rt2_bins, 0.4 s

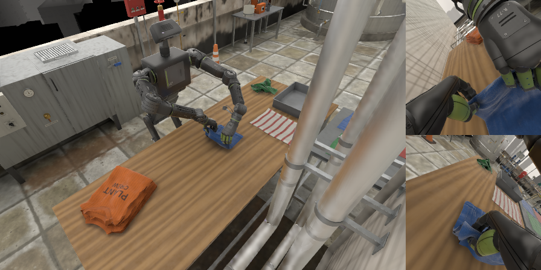R 429 -20 89, 2 -5 -100, 1 100 -5, 4, tips 16 43 122, 21 62 125, 4 61 125, -13 57 122, -28 57 109. L 575 -13 95, -1 -8 -100, -10 99 -8, 4, tips 17 -42 122, 21 -60 125, 4 -61 125, -13 -55 122, -27 -57 110. Base. Camera 1228 -813 1113, -54 49 -68, 70 71 -4

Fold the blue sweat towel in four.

0 126 150 133 101 129 134 255 128 128 128 128 127 128 128 127 127 128 128 128 128 128 128 126 155 134 106 127 127 255 128 128 128 128 128 128 128 128 128 128 128 128 128 128 128 128 128 128
